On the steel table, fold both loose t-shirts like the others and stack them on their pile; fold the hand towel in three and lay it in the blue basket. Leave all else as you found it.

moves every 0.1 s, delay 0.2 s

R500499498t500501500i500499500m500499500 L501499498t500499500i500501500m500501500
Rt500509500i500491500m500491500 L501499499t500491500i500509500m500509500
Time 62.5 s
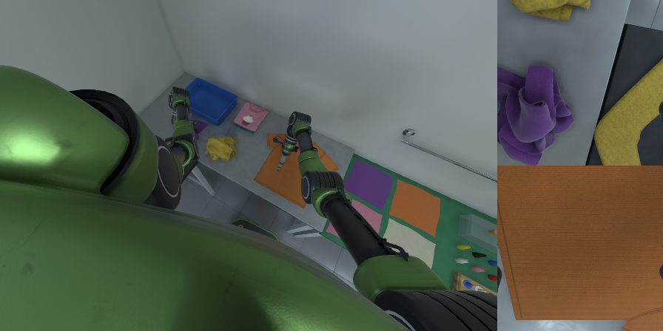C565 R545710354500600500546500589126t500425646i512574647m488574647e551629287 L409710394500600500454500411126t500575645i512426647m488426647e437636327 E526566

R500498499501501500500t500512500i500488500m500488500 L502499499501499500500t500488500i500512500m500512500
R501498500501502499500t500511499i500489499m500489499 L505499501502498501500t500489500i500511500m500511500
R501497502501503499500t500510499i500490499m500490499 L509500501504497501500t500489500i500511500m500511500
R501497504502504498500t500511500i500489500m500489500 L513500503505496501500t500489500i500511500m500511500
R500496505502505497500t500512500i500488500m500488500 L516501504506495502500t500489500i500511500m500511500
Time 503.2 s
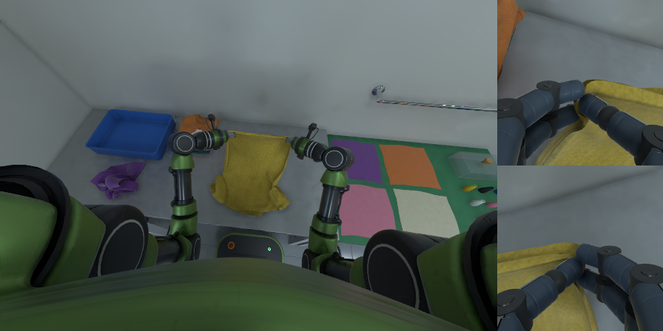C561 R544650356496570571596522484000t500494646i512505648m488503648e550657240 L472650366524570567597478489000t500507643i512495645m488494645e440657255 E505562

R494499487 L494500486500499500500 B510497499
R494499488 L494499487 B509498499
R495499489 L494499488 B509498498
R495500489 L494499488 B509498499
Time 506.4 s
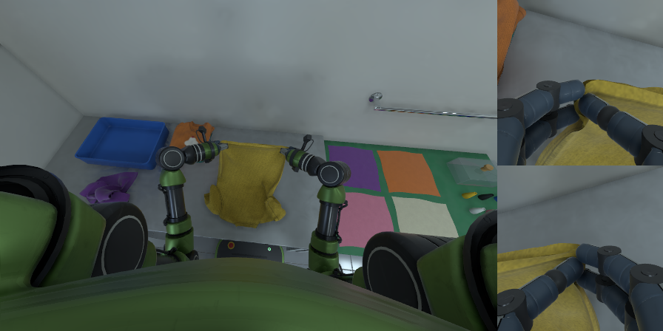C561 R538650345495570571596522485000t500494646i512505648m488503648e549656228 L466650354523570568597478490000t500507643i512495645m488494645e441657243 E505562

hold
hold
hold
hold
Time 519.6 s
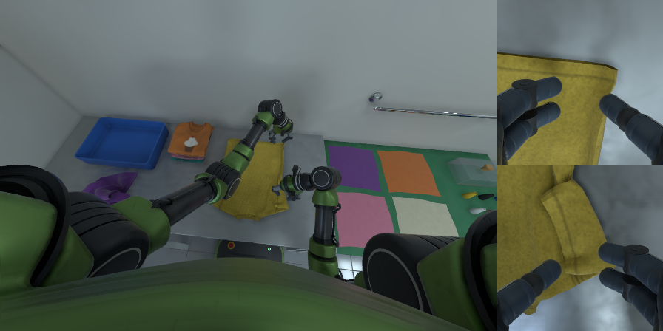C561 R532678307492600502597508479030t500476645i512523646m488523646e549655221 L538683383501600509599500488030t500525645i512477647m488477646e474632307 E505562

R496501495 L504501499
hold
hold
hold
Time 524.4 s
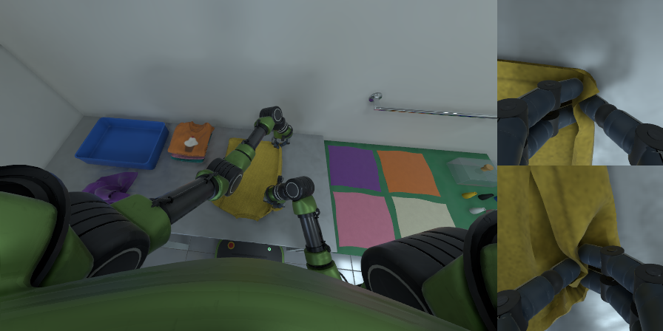C561 R525693303508600499597492479000t500491645i512507647m488506647e555654218 L538693383501600506599500487000t500507646i512494647m488494646e475630309 E505562

R505489499500501502500 L497497499500500498500
R507485499500501504500 L496496499
R507482498500501504500 L496494499500500498500
R508482498501501504500 L496493499501500497500
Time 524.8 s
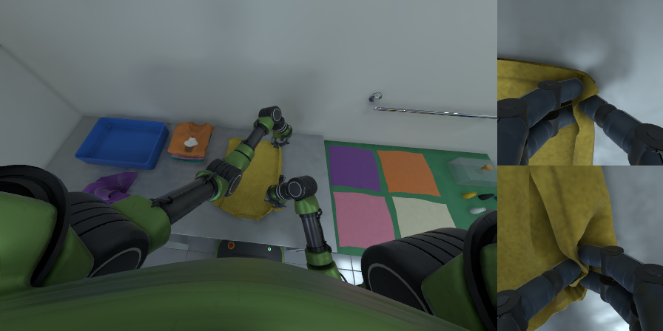C561 R526690303506600499597494478000t500492645i512507647m488506647e554654217 L538693383502600506599498487000t500507646i512494647m488494646e474631308 E505562

R507482499501500504500 L497493499
R506485499 L498494499501501498500
R504488499500500502500 L498496499500501498500
R503493499
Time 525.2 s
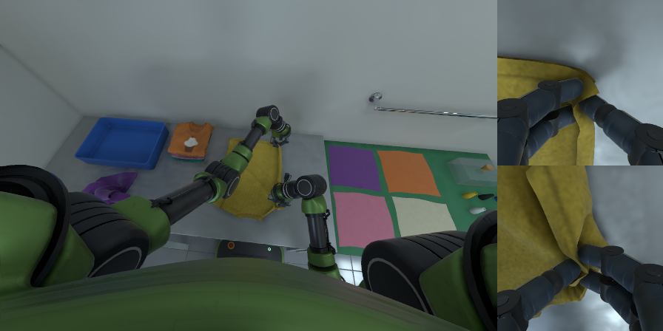C561 R529684303501600500597499478000t500492645i512507647m488506647e552654217 L537691383505600506599496487000t500507646i512494647m488494646e473633307 E505562

hold
L499499499
hold
hold
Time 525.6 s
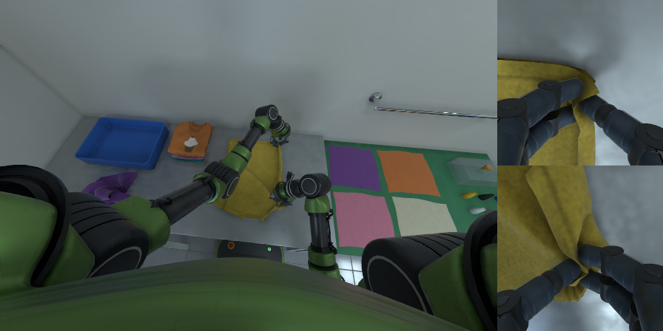C561 R530682303500600500597500477000t500492645i512507647m488506647e551654217 L537690383506600506599495486000t500507646i512494647m488494646e472633307 E505562

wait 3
R499502499
R500505499500500499500
R500511499500500498500
R500515499500500498500
R500518498500500497500
R501519498500500497500
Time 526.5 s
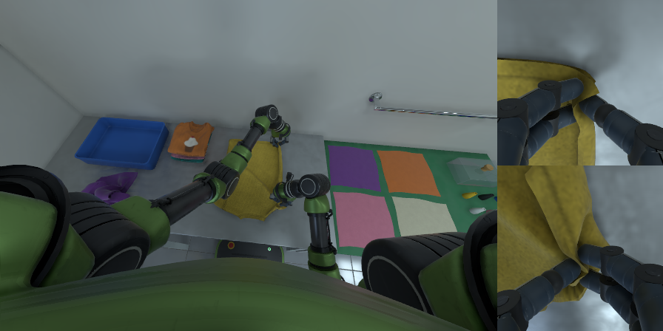C561 R530684303501600500597499477000t500492645i512507647m488506647e551654217 L537690383506600506599495486000t500507646i512494647m488494646e472633307 E505562

R501516498
R500512499500500498500
hold
hold
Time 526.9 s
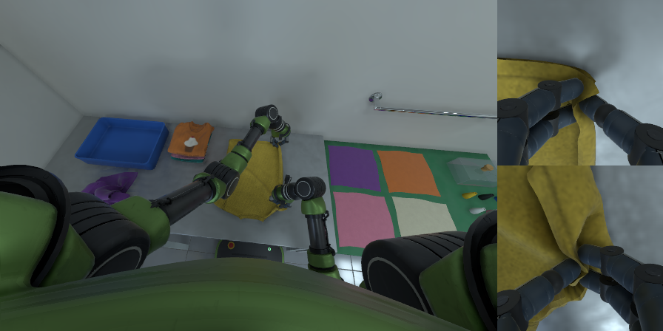C561 R530690302504600499597496477000t500492645i512507647m488506647e552653215 L537690383506600506599495486000t500507646i512494647m488494646e472633307 E505562

hold
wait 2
R501500499t500514493m500488494
R503500498t500508495i500494496m500494496
R506500498t500495499i500506499m500507499
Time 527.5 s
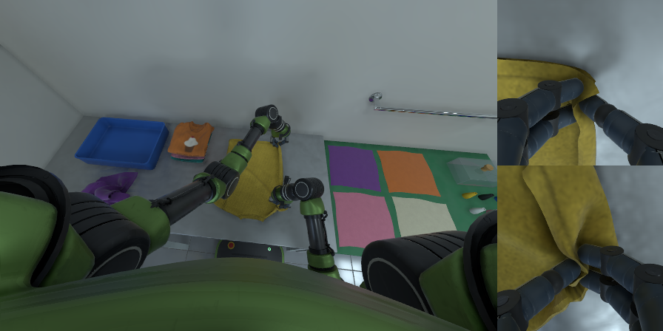C561 R530692303505600499597495477000t500492645i512507647m488506647e552653215 L537690383506600506599495486000t500507646i512494647m488494646e472633307 E505562

R507499498500500499500t500486501i500514500m500515500
R507499499t500485501i500515500m500516500
R505499499t500489501m500511500
R503498499500500498500t500496500i500505500m500505500
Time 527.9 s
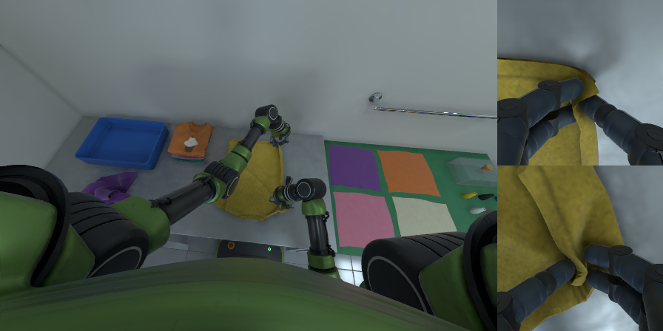C561 R533692302506600499597494477020t500481645i512517646m488517647e552653214 L537690383506600506599495486000t500507646i512494647m488494646e472633307 E505562

R502496500500500497500
R501492502500500497500
R500487504500500497500
R499485504500500497500
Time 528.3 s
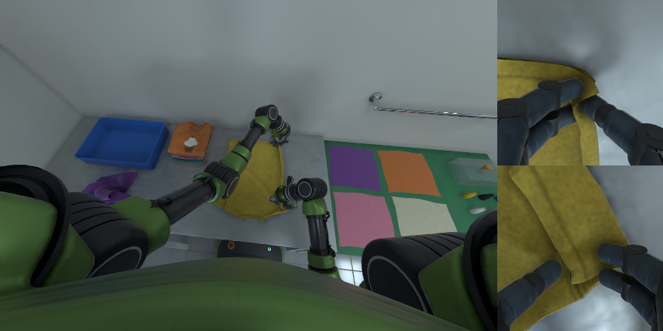C561 R534691302508600499597492477028t500477645i512522646m488522647e552653215 L537690383506600506599495486000t500507646i512494647m488494646e472633307 E505562

R499487504500500497500
R499491502
hold
hold
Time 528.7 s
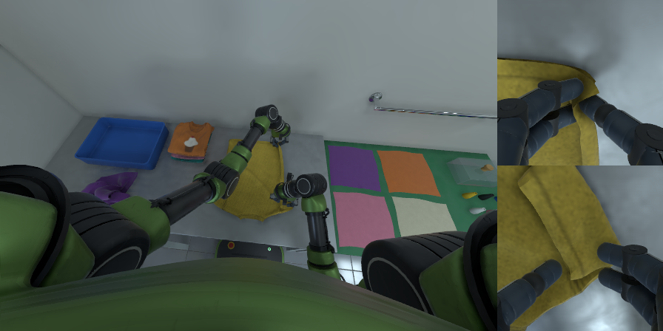C561 R534686304511599499597489477028t500477645i512522646m488522647e552654218 L537690383506600506599495486000t500507646i512494647m488494646e472633307 E505562

hold
hold
R499501501499499498500
R498502502499498497500
R497505504499496496500
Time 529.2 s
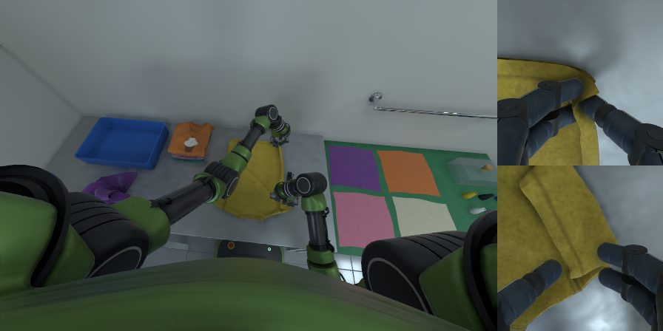C561 R534686304512599499597488477028t500477645i512522646m488522647e552654219 L537690383506600506599495486000t500507646i512494647m488494646e472633307 E505562

R496507505499495495500
R497510504498494494500
R498512502499495495500
R500512500499497497500
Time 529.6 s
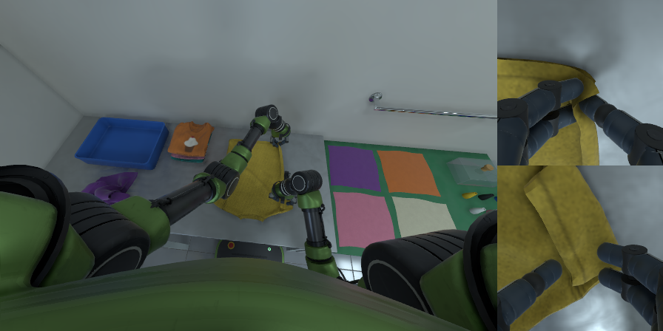C561 R533688306518598498597482483028t500477645i512522646m488522647e553655222 L537690383506600506599495486000t500507646i512494647m488494646e472633307 E505562

R500509499
R500505499
hold
hold
